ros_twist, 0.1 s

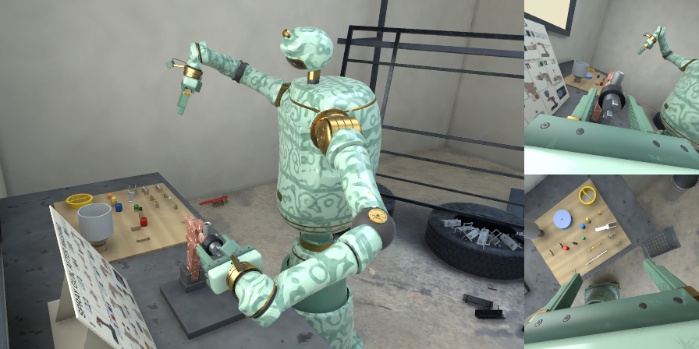R 468 -304 355, 35 0 -94, -1 -100 0, 110. L 418 447 215, 34 -94 0, -93 -34 16, 52. Base. Camera 492 1232 708, -20 -90 -37, -98 20 4

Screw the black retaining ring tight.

right_twist: {linear: {x: 0.000, y: 0.000, z: 0.000}, angular: {x: 0.00, y: 0.00, z: 0.00}}
right_gripper: {position: 0.110}
left_twist: {linear: {x: 0.000, y: 0.000, z: 0.000}, angular: {x: -0.30, y: 0.89, z: 0.00}}
left_gripper: {position: 0.012}
cmd_vel: {linear: {x: 0.000, y: 0.000}, angular: {z: 0.00}}
